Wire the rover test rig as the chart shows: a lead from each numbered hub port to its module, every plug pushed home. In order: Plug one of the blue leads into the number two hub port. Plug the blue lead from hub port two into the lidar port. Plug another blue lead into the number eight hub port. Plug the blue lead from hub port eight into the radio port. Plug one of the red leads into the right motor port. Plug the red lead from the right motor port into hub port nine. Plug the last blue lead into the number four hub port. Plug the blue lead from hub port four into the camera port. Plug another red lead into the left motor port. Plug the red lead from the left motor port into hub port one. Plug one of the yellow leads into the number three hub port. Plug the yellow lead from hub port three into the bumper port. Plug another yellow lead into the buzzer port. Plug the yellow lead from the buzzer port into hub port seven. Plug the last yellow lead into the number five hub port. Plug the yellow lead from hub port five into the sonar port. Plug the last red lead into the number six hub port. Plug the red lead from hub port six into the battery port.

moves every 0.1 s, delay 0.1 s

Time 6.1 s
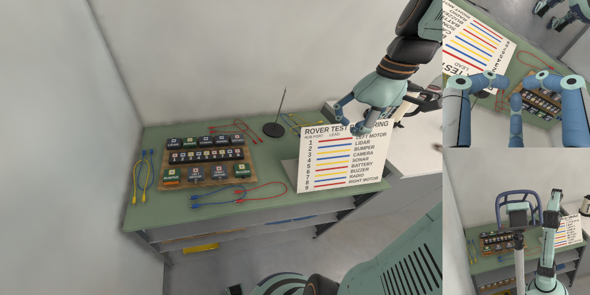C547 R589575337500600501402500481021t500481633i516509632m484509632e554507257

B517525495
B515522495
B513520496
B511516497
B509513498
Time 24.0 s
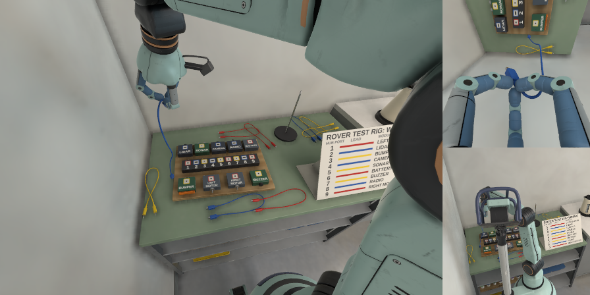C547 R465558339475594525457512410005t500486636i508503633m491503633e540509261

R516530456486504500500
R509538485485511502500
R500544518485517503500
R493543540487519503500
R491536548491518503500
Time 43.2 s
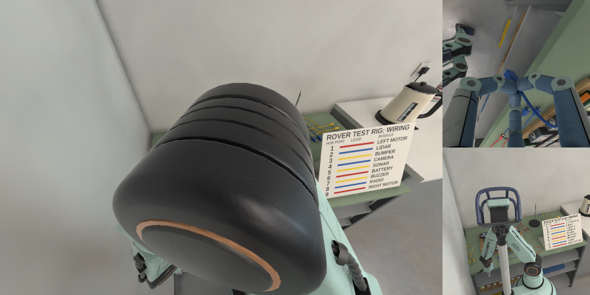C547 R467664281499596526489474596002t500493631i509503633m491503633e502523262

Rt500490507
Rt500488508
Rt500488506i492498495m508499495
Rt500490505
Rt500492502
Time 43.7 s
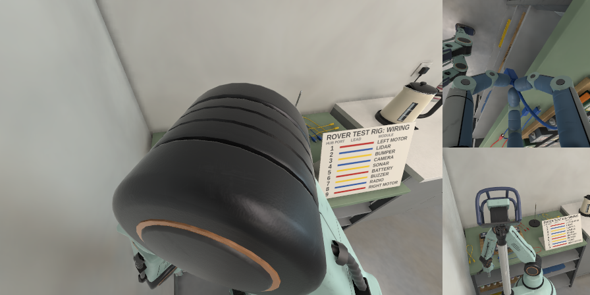C547 R467664281499596526489474596009t500479639i508501632m491501632e502523262

Rt500494500
Rt500494500
hold
hold
hold
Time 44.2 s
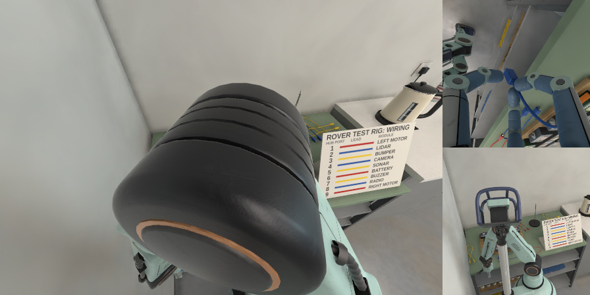C547 R467664281499596526489474596016t500470641i508501632m491501632e502523262

hold
Rt500499499
Rt500511497
hold
hold
Rt500509498
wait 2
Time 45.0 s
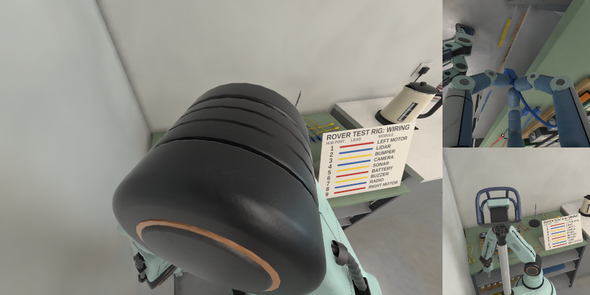C547 R467664281499596526489474596008t500482638i508501632m491501632e502523262

hold
hold
R500475504503508501500
R501449508507515503500
R502439506507516503500
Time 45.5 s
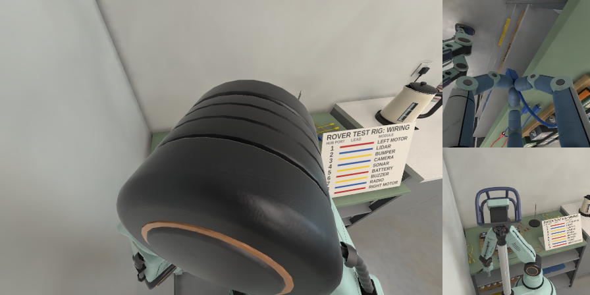C547 R467656283499596530497470595006t500485637i508502632m491502633e511518259

R501447504506514502500
R500471502503509501500
hold
hold
hold
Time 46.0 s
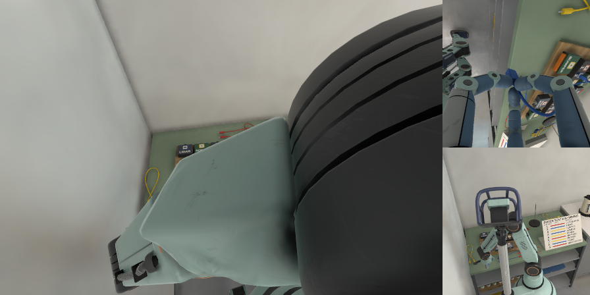C547 R468639284502593536514465592006t500485637i508502632m491502633e521513256

hold
hold
hold
hold
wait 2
R498489525499507505500
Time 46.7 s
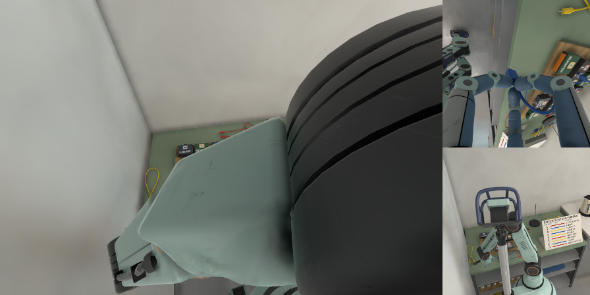C547 R468639284502593536514464592006t500485637i508502632m491502633e521513256

R496479549498514510500
R496476558498516512500
R496476557500516511500
R495475558501517510500
R495475557501517508500
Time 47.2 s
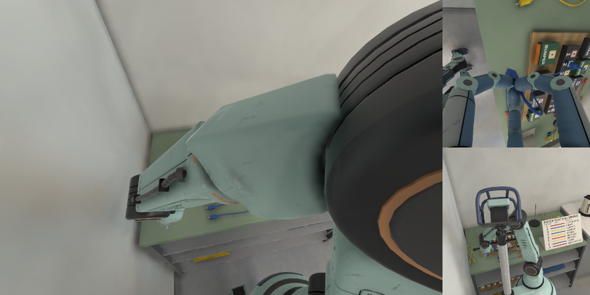C547 R465629307495594533540471587006t500485637i508502632m491502633e528512261

R495476558502517505500
R493477557503516503500
R492478557503516502500
R491479557503517500500
R491481559503518499500
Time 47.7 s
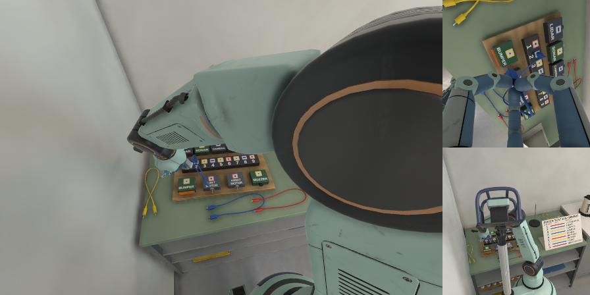C547 R461615343498593537570475567006t500485637i508502632m491502633e522517273

R490485559503519499500
R490492560503519499500
R490501561503520499500
R490517555503520498500
R491534549502519498500
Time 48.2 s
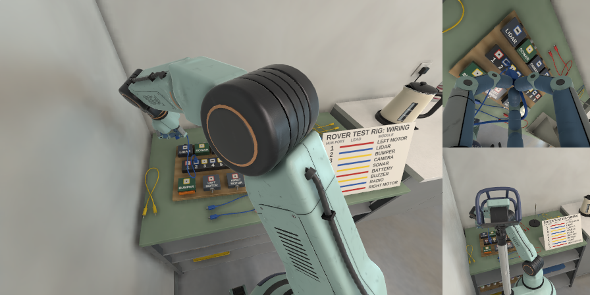C547 R456610375514592538588471537006t500485637i508502632m491502633e506538293

R492546542502517499500
R494552536503516499500
R496553529503514500500
R498554525503513500500
R499545516503508500500
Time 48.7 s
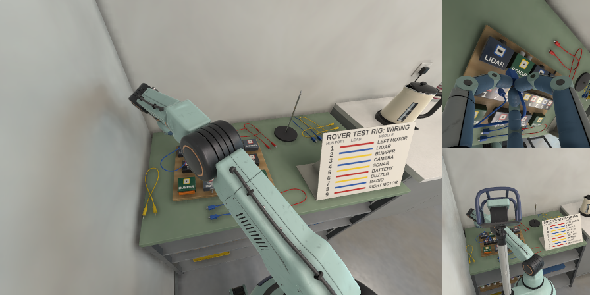C547 R454633394526591534595469510006t500485637i508502633m491502633e495568308

R499534505502503500500
R499522500
R499516500
R499510500
hold
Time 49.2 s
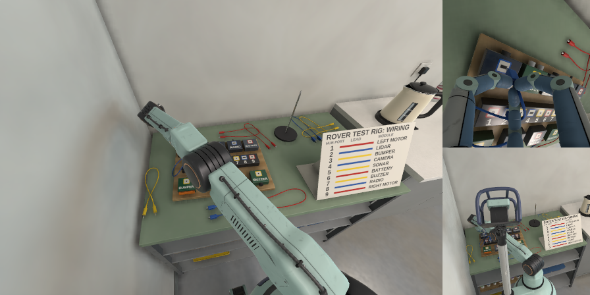C547 R453651398528590534595469502006t500485637i508502633m491502633e492585311

hold
R499502499499499500500
R497505498498498500500
R498505498
hold
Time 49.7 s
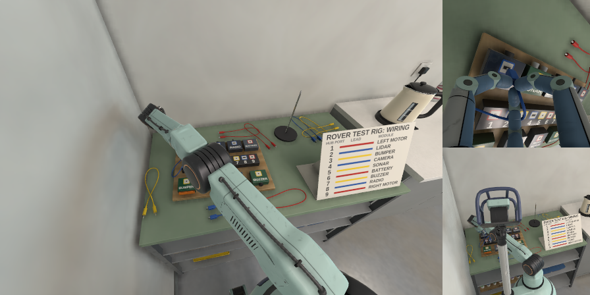C547 R453652397528590533595469504006t500485637i508502633m491502633e492586311

hold
hold
R500502500
R500504500500501500500
R500505500
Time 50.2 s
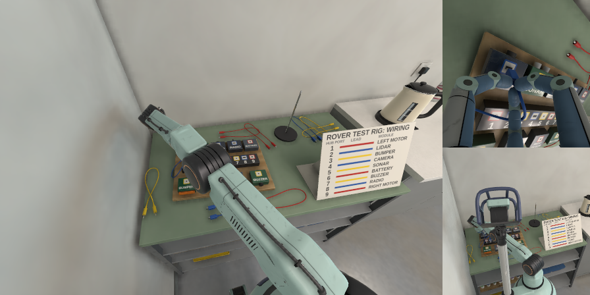C547 R453653397528590533595469504006t500485637i508502633m491502633e492586311

R500505500
R500505501
Rt500503498
Rm506499496
Rt500504497
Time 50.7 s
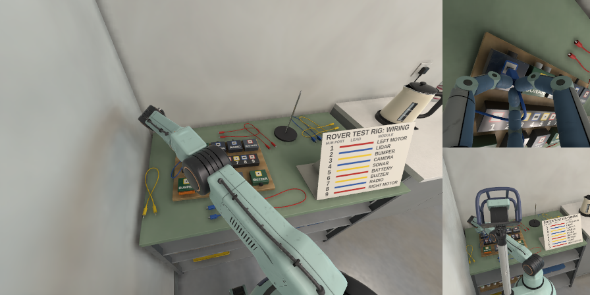C547 R452654397528590533595470503006t500485637i508502632m491502632e492588311

hold
Rt500505497
R501503503501500500500i495498497
R500503505502500500500
R500503506502500500500
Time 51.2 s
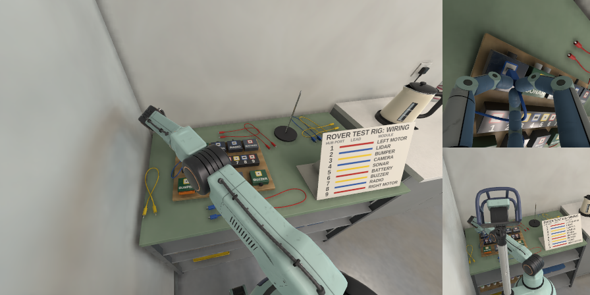C547 R452654398528590534595470503006t500486636i508503632m491503632e492588312

R500503507502500500500
R500503507503500501500
R499504506503500501500t500500501
R500506504m505498497
R500508502t500501499
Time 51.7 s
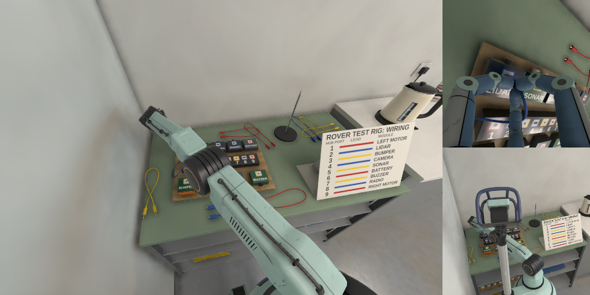C547 R452654401526589538596471502006t500486636i510502633m492503632e492589312

R500510501t500502498
R500512500i493499497m504498498
R500513500t500503498i494499498
R500513501
R500511501
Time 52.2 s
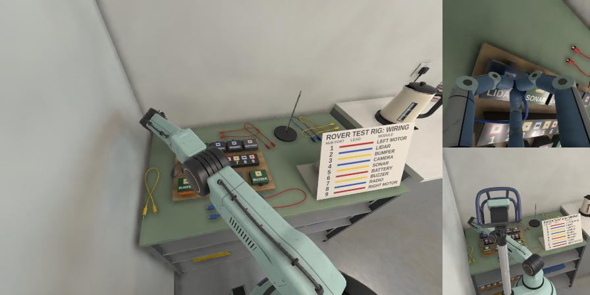C547 R451656401526588539596471501006t500487635i511503632m492504631e491590312

hold
hold
hold
R500504501t500490498i509509501m488507502
R500499501t500489497i511511501m486508502
R500498501i512512501m485509502
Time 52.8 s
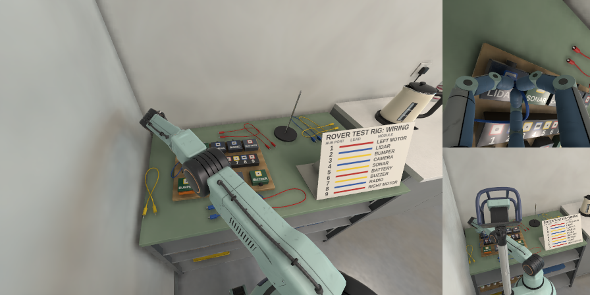C547 R451656401526589538596471502013t500483634i513505632m489506631e491591312

R501497500t500497499i506505500m489507500
R501497499t500501500i500499500m493504500
R500495500t500502501m497502500
R498489499
R497482497m501499500
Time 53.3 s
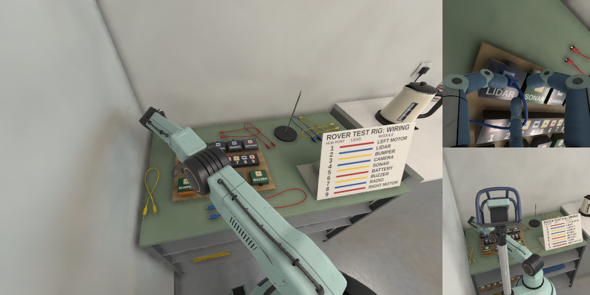C547 R452654401527589538596471502033t500478632i520512632m475514633e492588311

R494473493m503499500
R491469491i499500500m504498500
R493479494m504498500
R498494498m504498500
hold
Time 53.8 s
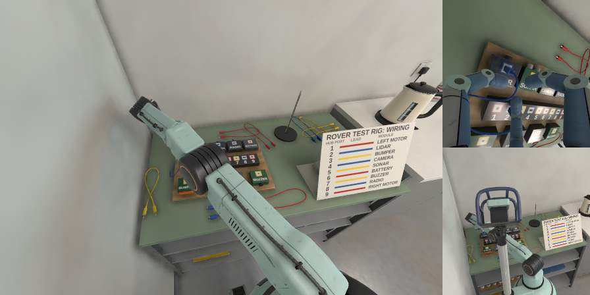C547 R448642398526589538596471502029t500479633i519511632m479513633e490584310

Rm502499500
R498498497t500499500i501500500m500499500
R485483484m499500500
R476471474499498499500m499500500
R495480487495490496500
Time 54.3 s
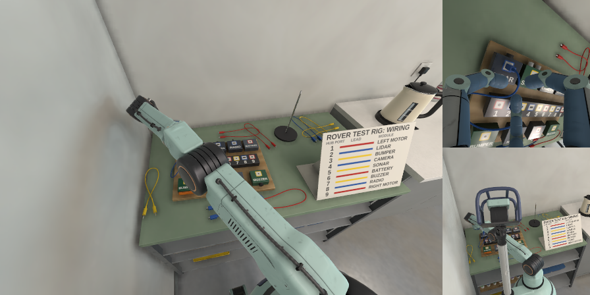C547 R446639394526589538596471502028t500478633i519511632m481511632e489582307

R522497507489482494500
R538505518487479494500
R541507518487478494500
R541507516488477494500
R541508514489477495500
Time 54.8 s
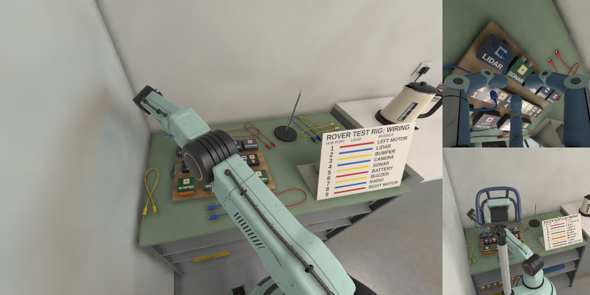C547 R458636397524592530584465541029t500478633i519511632m480511633e498571312

R544509514490476495500
R545509513490476495500
R546510512490475496500
R547511511491475496500
R547511509492475497500
